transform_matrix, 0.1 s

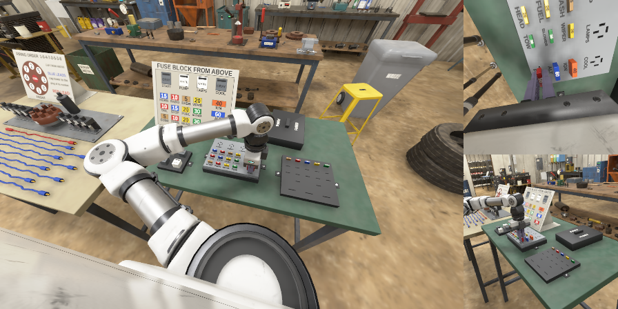R 586 24 65, 0 0 -100, 100 -1 0, 8. Base. Camera 244 18 543, 62 15 -77, 23 -97 0
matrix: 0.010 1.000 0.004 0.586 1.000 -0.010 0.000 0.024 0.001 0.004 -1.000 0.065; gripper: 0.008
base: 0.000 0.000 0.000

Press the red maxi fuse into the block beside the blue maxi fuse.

matrix: 0.009 1.000 0.006 0.586 1.000 -0.009 0.001 0.024 0.001 0.006 -1.000 0.053; gripper: 0.000
